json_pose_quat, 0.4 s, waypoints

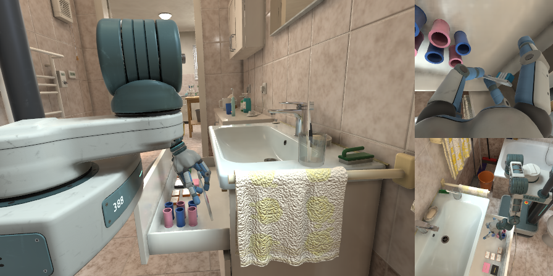R 287 442 633, 46 -12 -88, 87 -17 47, 5, tips 0 -11 157, 97 0 156, 0 13 157, -97 0 156. Camera 300 -293 995, 2 97 -22, 100 -3 -5
{"arm": {"position": [0.287, 0.442, 0.633], "rotation": [0.197, 0.751, 0.614, 0.143], "gripper": 0.005, "thumb": [0.000, -0.011, 0.157], "index": [0.097, 0.000, 0.156], "middle": [0.000, 0.013, 0.157], "ring": [-0.097, 0.000, 0.156]}}

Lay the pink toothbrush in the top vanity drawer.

{"arm": {"position": [0.318, 0.487, 0.579], "rotation": [0.198, 0.751, 0.616, 0.133], "gripper": 0.000, "thumb": [0.000, 0.001, 0.149], "middle": [0.000, -0.008, 0.145]}}
